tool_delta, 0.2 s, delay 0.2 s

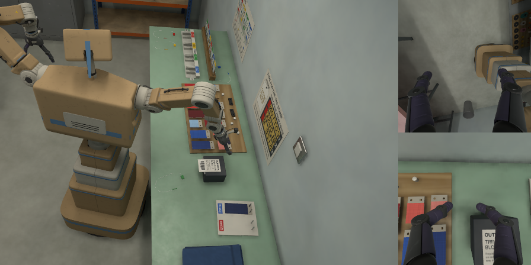R 375 1407 999, 51 86 2, 6 -1 -100, 46, tips 0 -32 146, 0 31 147. L -679 1293 1405, 0 100 0, 99 0 -16, 126, tips 0 75 146, 0 -74 147. Base. Camera 1528, 12 79 60, 99 -15 0

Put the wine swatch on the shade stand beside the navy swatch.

R478403486501499498501t500500500i500500499 L500500500500500500500 B500500500
